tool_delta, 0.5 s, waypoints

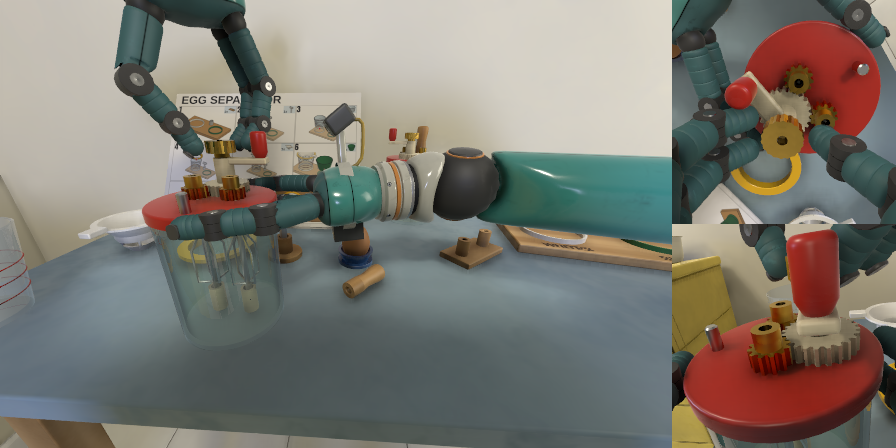R -106 72 219, -99 7 -11, -11 10 99, 107, tips 0 -64 146, 12 61 146, -12 59 147. L -111 9 240, 4 100 3, -68 5 -73, 30, tips 0 24 145, 12 -24 146, -12 -23 147. Base. Head -6 22. Camera 198, 0 38 93, 100 0 0

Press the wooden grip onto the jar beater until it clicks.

R500500500499500500518t500490499i500512500m500513500 L500498483500499497501t500500500i500500500m500500500 B500500500
